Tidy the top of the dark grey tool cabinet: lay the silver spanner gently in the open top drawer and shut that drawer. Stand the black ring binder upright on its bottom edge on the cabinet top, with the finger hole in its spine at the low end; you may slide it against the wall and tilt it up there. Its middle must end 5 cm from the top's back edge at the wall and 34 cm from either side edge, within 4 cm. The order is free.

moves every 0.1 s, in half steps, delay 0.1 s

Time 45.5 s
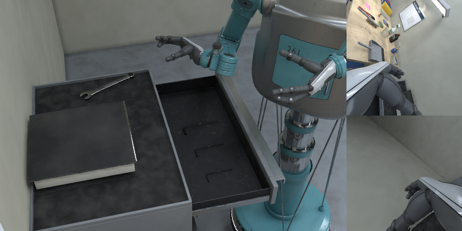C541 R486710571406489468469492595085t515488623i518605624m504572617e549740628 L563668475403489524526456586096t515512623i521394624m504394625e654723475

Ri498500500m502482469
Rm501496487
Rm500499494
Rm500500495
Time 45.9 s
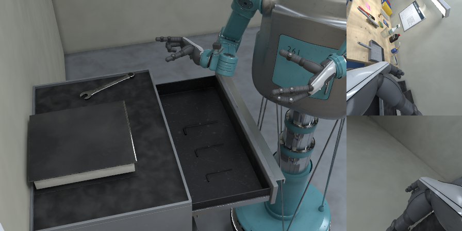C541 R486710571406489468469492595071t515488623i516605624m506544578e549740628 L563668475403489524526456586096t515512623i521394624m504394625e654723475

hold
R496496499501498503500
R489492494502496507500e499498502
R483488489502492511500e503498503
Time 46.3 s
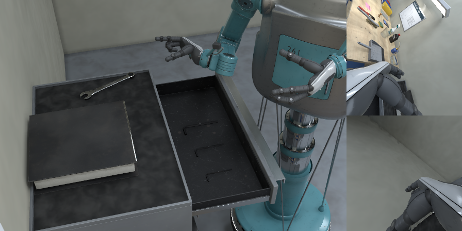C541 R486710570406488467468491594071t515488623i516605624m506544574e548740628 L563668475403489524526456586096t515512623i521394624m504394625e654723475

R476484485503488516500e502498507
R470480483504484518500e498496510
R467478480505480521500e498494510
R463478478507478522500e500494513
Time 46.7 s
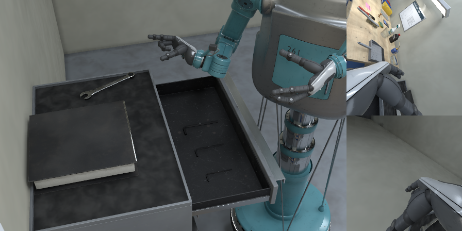C541 R480706566412478458461485591071t515488623i516606624m506544574e548739629 L563668475403489524526456586096t515512623i521394624m504394625e654723475

R459482477511474521500e499492515
R456486475514470520500e498490516
R455492477515468516500e500490517
R454500481517466511500e500490519
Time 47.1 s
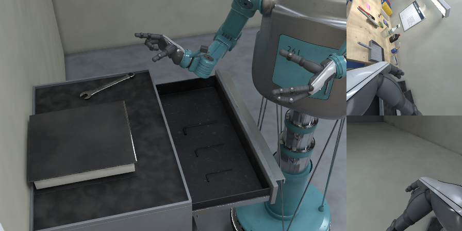C541 R472701560427469439447470579071t515488623i516606624m506544574e548738632 L563668475403489524526456586096t515512623i521394624m504394625e654723475

R452508485519464505500e499488521
R450518492522464499500e500486519
R450528503524466494500e501486520
R450536514524468487500e501486520
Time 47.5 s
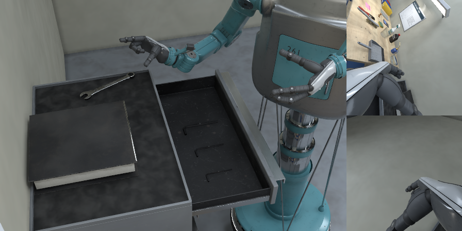C541 R460705557449480416427458554071t515488623i516606624m506544574e548735637 L563668475403489524526456586096t515512623i521394624m504394625e654723475

R453542524522470480500e501486520
R457546536522474474500e501486520
R462546546519478471500e502488518
R468546552518480468500e502488518
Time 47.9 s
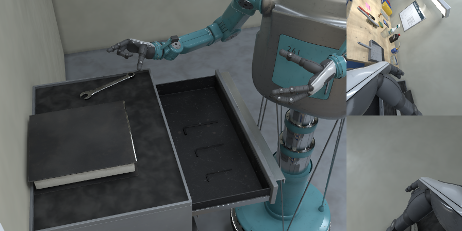C541 R453714562464500407413463534071t515488623i516606624m506544574e548732640 L563668475403489524526456586096t515512623i521394624m504394625e654723475

R473546558516484467500e502486518
R478544562514488467500e502486518
R486538561512492468500e503488516
R492532559511496470500e501488515
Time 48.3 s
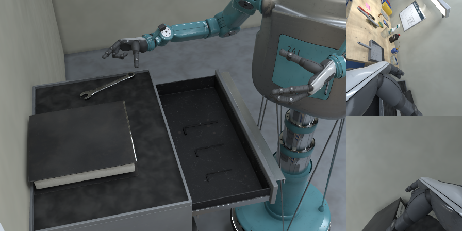C541 R448725576478518404403486520071t515488623i516606624m506544574e548729644 L563668475403489524526456586096t515512623i521394624m504394625e654723475

R494526553508496473500e502490511
R497520544506498477500e501492509
R500514536504498482500e500494506
R501510526503500486500e500494506
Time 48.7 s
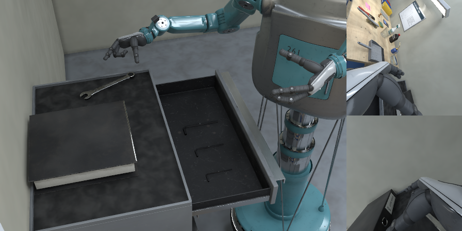C541 R447730586484526405402502517071t515488623i516606624m506544574e548728646 L563668475403489524526456586096t515512623i521394624m504394625e654723475

R499506515503500492500e501496504
hold
R500500500
hold
hold
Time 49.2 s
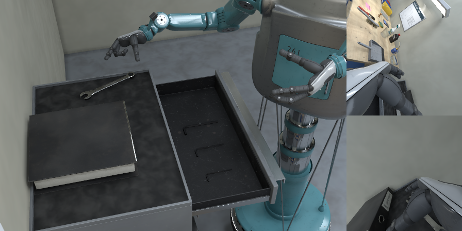C541 R447731588485528405402505517071t515488623i516606624m506544574e548727647 L563668475403489524526456586096t515512623i521394624m504394625e654723475

R489508494506504496500t500502501i500498501
R477520487514508490500t500507501i500493501
R468528482522512487500t500512501i500489501
R464532481527514484500t500513501i500488500
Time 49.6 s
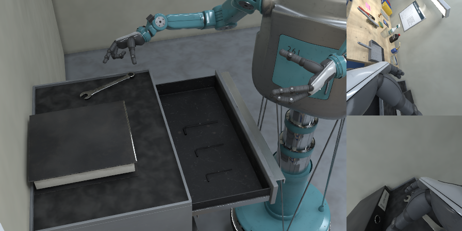C541 R443735586482538409403509523062t515493624i516598625m506544574e543724648 L563668475403489524526456586096t515512623i521394624m504394625e654723475

R463532480529516485500t500510501i499487492
R463532485531518484500t500505499i500487485
R466528488530516483500t500501497i501488484
R471526492530516483500t500505493i501490490
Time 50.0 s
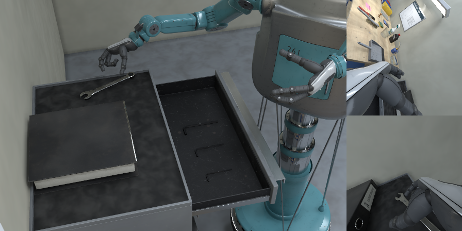C541 R436742583478556420407514535043t515504625i515581614m506544574e536724645 L563668475403489524526456586096t515512623i521394624m504394625e654723475

R475524493530516483500t500510486i500497496
R476520496530516483500t500511484i500497499
R478516496530516483500t501510488i501497500
R482514498531516484500t500503499i500499500
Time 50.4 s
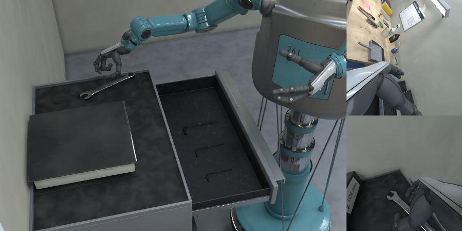C541 R430748582478576439415516551027t516516608i516574607m506544574e522721638 L563668475403489524526456586096t515512623i521394624m504394625e654723475

R485512499531516484500t500502501i501494499m500500499
R487508500530516483500t500501498i500499500m500500501
R489504500529516485500t500500496m500500501
R491500501529516485500t500500498
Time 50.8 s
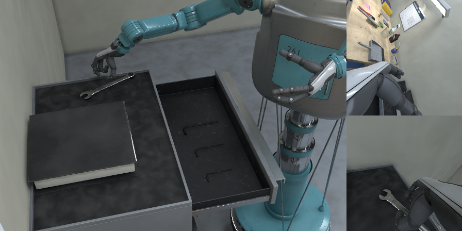C541 R427750583482589458423514562023t516519608i517571607m506543574e513717634 L563668475403489524526456586096t515512623i521394624m504394625e654723475

R495496502528514482500t500502499
R497492501528514482500t501506499i501494498m500500498
R499488502530516483500t501502500i500501500m500500499
R499484502530516483500t500502500i500498500
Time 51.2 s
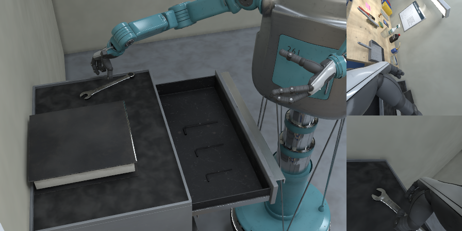C541 R427749584491598483434507575019t517522606i517569607m506544573e501709624 L563668475403489524526456586096t515512623i521394624m504394625e654723475

R502490501527514484500t500500501i499503501m500500501
R502502501522512487500
R503526499513508492500t500499500
R501544498506502496500i500501500
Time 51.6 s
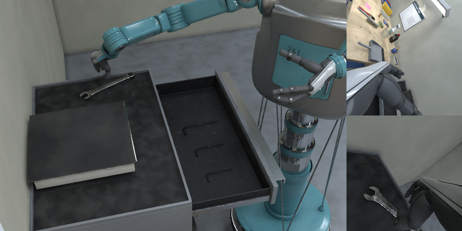C541 R427749585499600498441501581020t517522607i517571607m506544574e497707616 L563668475403489524526456586096t515512623i521394624m504394625e654723475

R500534500
R500512500
hold
hold
R502516501
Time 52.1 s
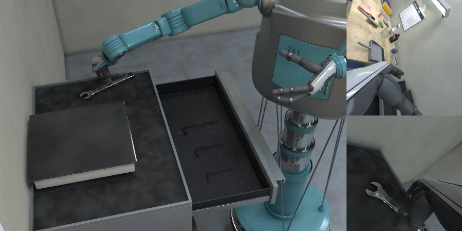C541 R427754585500600500441500581021t517522606i517572607m506544574e497709614 L563668475403489524526456586096t515512623i521394624m504394625e654723475

R502532501e504506501
R502542501
R502540501
R502534501
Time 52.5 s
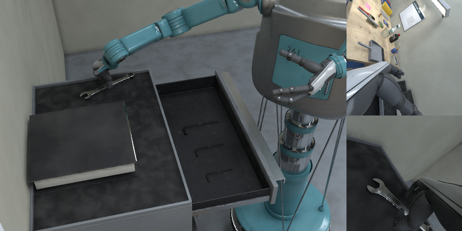C541 R427760585500600500441500581021t517522606i517572607m506544574e498710613 L563668475403489524526456586096t515512623i521394624m504394625e654723475

R500526500
R500520500
R502524501500500500500
Rt500500501
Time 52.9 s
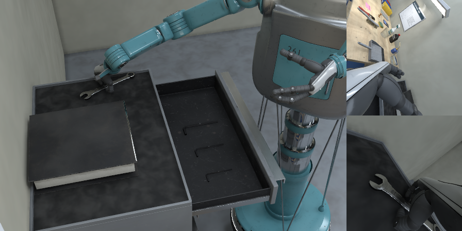C541 R428764585499600499441500581021t516522606i517572606m506544574e499712612 L564668475403489524526456586096t515512623i521394624m504394625e654723475

R502524501i500500502
Rt500501501i500500501
Rt500503500i500497500m500500498
R500522500t501506500i501495500m500500497
R500512500t501507499i501493499m500500497
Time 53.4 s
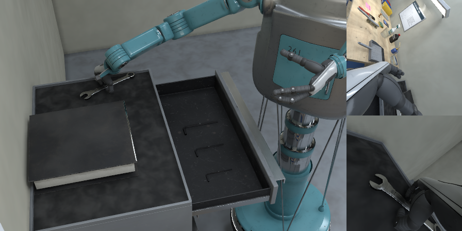C541 R428764585499600499441500581019t516523605i517571605m506544573e499712613 L564668475403489524526456586096t515512623i521394624m504394625e654723475

R501500503t502508500i501494500m500500497
R502498501t501507500i500495500m500500497
Rt501505500i501496500m500500497
Rt501505499i501496499m500500497
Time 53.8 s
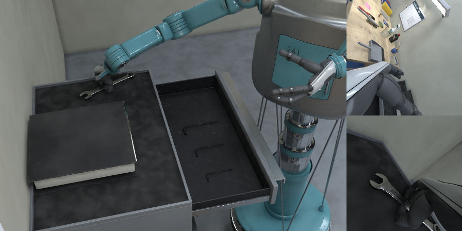C541 R428764585500600499441500581009t517530605i518564605m506544570e499712613 L563668475403490524526456586096t515512623i521394624m504394625e654723475

Rt501504499i501495499m500500497
Rt500505499i500494499m500500497
Rt500506499i500494499m500500497
Ri501493498
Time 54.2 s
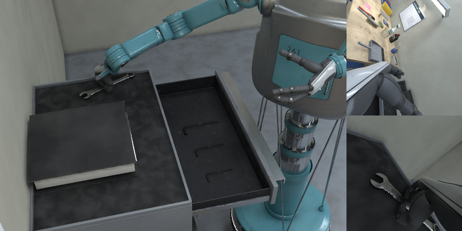C541 R428764585500600500441500581005t518532605i518563606m506544566e499712613 L563668475403489524526456586096t515512623i521394624m504394625e654723475

Rt501507498m500501498
Rt501507497i501492497
R500502500
R499498502
R499494502
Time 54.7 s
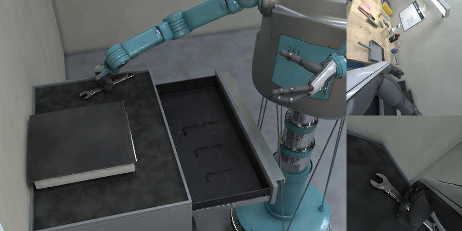C541 R428764585500600499441500581005t518533605i518562607m506545563e499712613 L563668475403489524526456586096t515512623i521394624m504394625e654723475

R500486500
R500480500
R498470499
R498460499
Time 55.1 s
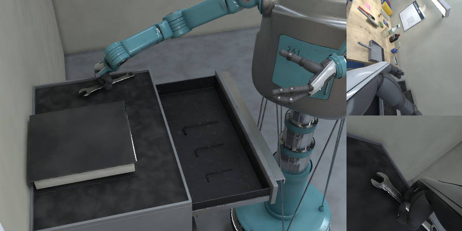C541 R428761586500600500441500581005t518533606i518562607m506545563e499711614 L563668475403489524526456586096t515512623i521394624m504394625e654723475

R500458500
R502464501
R500478500
hold
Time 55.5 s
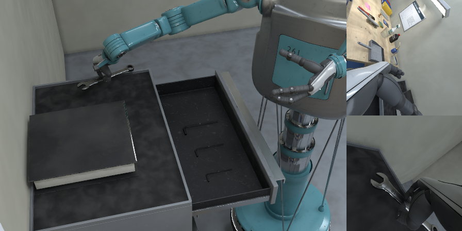C541 R428752585500600499441500581005t518533606i518562607m506545563e497708615 L563668475403489524526456586096t515512623i521394624m504394625e654723475

hold
hold
R519500500501488503500 Lt500498501i500502501m500503500
R538500501501476504500 Lt500492501i500508501m500508500
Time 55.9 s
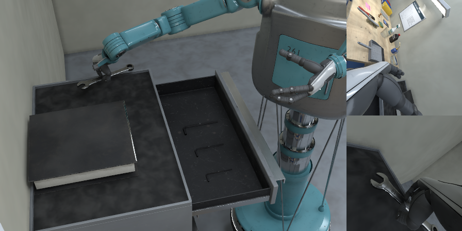C541 R428752585500600500440500580005t518533606i518562607m506545563e497708615 L563668475403489524526456586096t515512623i521394624m504394625e654723475

R555500501500464506500e526484582 Lt500489501i500511501m500512500
R566500498499456508500 Lt500488500i500513500m500512500
R572500496499452508500 Lt500488500i500511500m500512500
R571500498499450508500 Lt500488500i500511500m500512500
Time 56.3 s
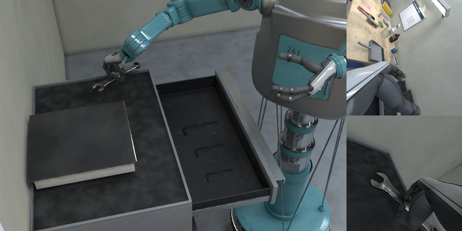C541 R440753585494600499420496560005t518532606i518562607m506545563e502706630 L563668475403489524526456586076t515499624i521409625m504407625e654723475

R570502500500450506500 Lt500487500i500512500m500512500
R572502501500452506500 Lt500495500i500502500m500501500
R570500500499454508500 Lt500486498i500508499m500503499
R570500500499452508500e573496558 L500502500498500499500t500498500i500503500m500504500
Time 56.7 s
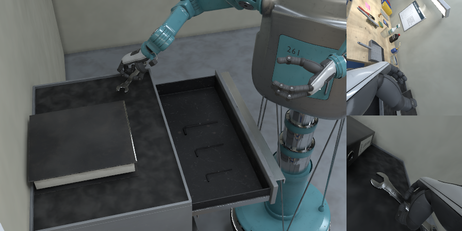C541 R456753585489599495404490527005t518532606i518562607m506545563e515706645 L563668475403489524526456586054t515487624i521418626m504417625e654723475

R570502500499452508500t500508496i502492496e578496554 L496514501493502495500t500494500i500506500m500504500
R570502502499452508500e592508546 L492528499484506492500t501484497i500512498m500508499
R570502500499452508500e601516539 L488542498475510487500t500502500i500499500m500501500
R570500500499452508500e603508533 L487552500471512485500
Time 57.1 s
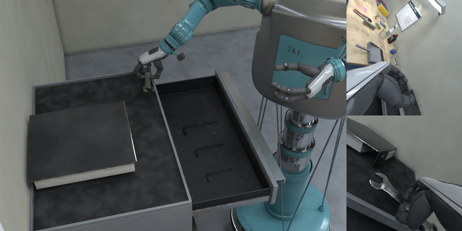C541 R471753585485598490402484491005t518532606i519562607m506545563e533707657 L562672475404496527527463589032t516474623i521429624m504424625e656723475

R570500500499452508500e598496529 L487556500469512485500
R570502500499452508500e589482526 L489560500467512484500
R570502500499452508500e576468525 L494566500468512482500
R570502500497452508500e567460522 L497566503468512482500
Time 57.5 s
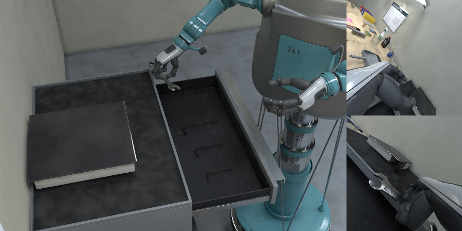C541 R486753584483597484413477457005t518532606i519562607m506545563e553706663 L559685476407515535532481593046t515484624i521422625m504422625e664723475

R568502501497452508500e569476508 L501566504468512482500
R566502500499452508500e580500495 L505566508469512485500
R566502498499454508500e575508487 L511570510469512485500
R565506498500454506500e560508486 L515572512468512482500
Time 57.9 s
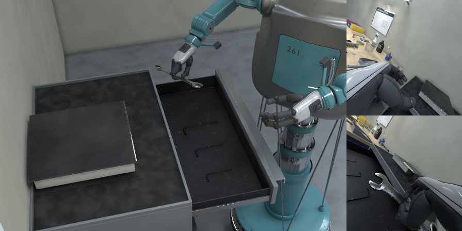C541 R501754584483596477435472430005t518532606i519562607m506545563e570702665 L560701477414535537539499592047t515484624i521422625m504422625e672722475

R552520497503460503500e534508489 L517572512468512482500
R537540496507470498500e513520488 L521572514469512485500
R520564497511482493500e493534485 L523572513469512485500
R508580496516492491500e479544482 L525572513468512482500
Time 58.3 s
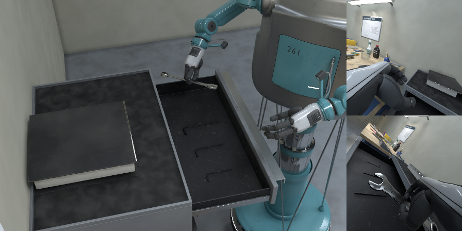C541 R511760584488596477455474415005t518532606i519561607m506545563e579705662 L564717480422553534548515587047t515484624i521422625m504422625e680722477

R501586496519496490500e474548478 L525570513468512482500
R499586497519496490500e475548476 L527568514467512484500
R499576497516498491500 L531568513467512484500
R499564497513498494500 L534566512468512482500
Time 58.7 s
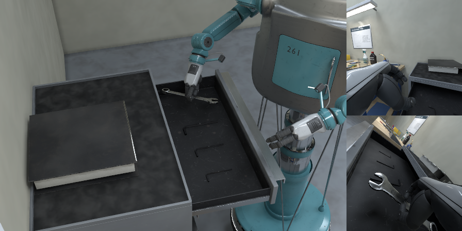C541 R511781584496599490457490410005t518532606i519561607m506545563e573717656 L571735483434572523559530575047t515484624i521422625m504422625e689722479

R501546498 L534562512470512483500
R500530500503500499500 L536560513470512483500
R501520503 L538558514468512482500
R500514500 L536552513469512485500
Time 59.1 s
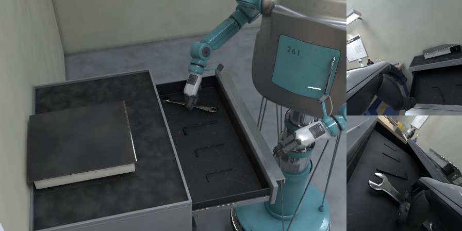C541 R511788584498600494457493410005t517532606i519561607m506545563e572720654 L579747485444582512568537563047t515484624i521422625m504422625e694721482

R500508500 L523532506480508491500
R500506500 L508512501493502495500
hold
L497500501
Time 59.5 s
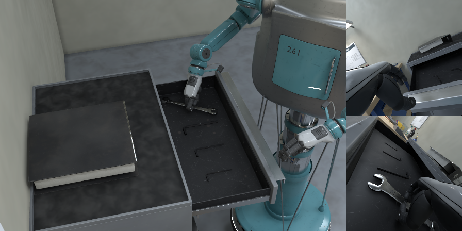C541 R511790584497600494457493410005t517533605i519562607m506545563e572720654 L583753486450587504573540555047t515484624i521422625m504422625e697721484

Rt501506498i500493497
Rt500502499i500497499
R500500500t500499500i501500500
Ri501501500
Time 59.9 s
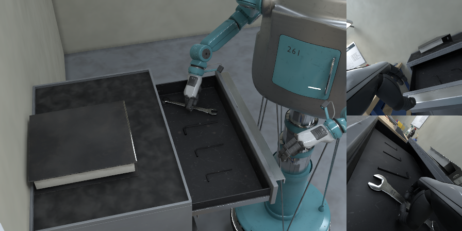C541 R511790584497600494457493410006t517533605i518563608m506545563e572720654 L583753486450587504573540555047t515484624i521422625m504422625e697721484

Rt500497500i500501499 L502500501
Rt500497501i500503499 L509508503492502497500
R500498500t500494501i499505500m500499503 L519520507486506493500e510492502
R500478500t500494501i499505501m500500506 L530532511479508488500e518490504
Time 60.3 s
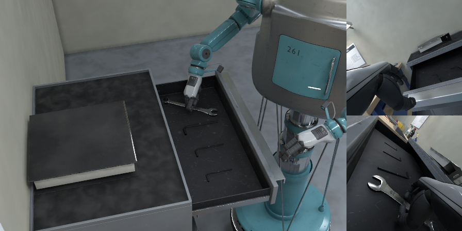C541 R511790584497600494457493410010t517529606i519565607m506545563e572720654 L584755486451587502575540553047t515484624i521422625m504422625e698721484

R498452499497500501500t500496500m500500506 L538540512473510486500
R492426497492502505500i499502500m500500506 L540544514471512485500
R486408493485506507500m500499505e516476514 L536548513473510486500
R479402488480506510500m500499504e523486506 L526556511477508487500
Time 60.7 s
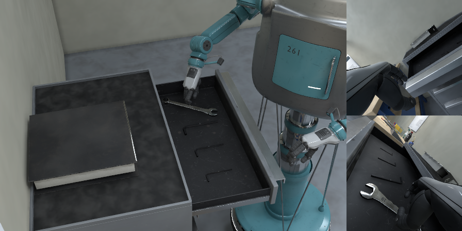C541 R510778583495599490456488411017t517525606i518569608m506544571e572717656 L592763488460591488582541539047t515484624i521422625m504422625e702719486

R476404485476508513500e521492501 L518566509483506489500
R464416476481506510500e498512493 L507566505489504494500
R451430465487504506500e463532485 L496560499
R437446450496502501500e420542480 L482536496
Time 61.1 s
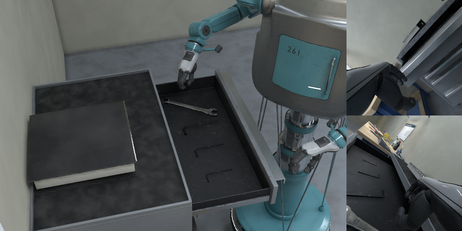C541 R502756577486596475454472416016t517525606i517570607m506543574e572718656 L595779489465591479586540531047t515484624i521422625m504422625e702724492

R428458440503500497500e387544472 L472514494
R422462438508500496500 L461502490
R422464438508500496500 L449500488
R424462439508500496500 L433498484
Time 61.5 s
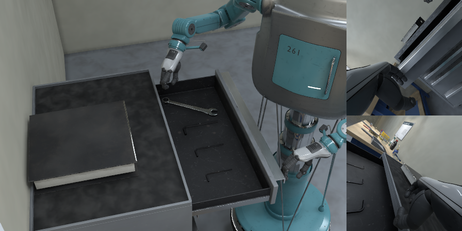C541 R488749566489597478453476415016t517525606i517570607m506543574e553724651 L589780488465591479586540531045t515484624i521422625m504426624e697727491

R424458441508500496500 L414498480m500495501
R424454441510500497500 L402498477m500494501
R429448443510500495500 L398498476m500493501e404514478
R434440446510498495500 L397498478m500492501e401506481
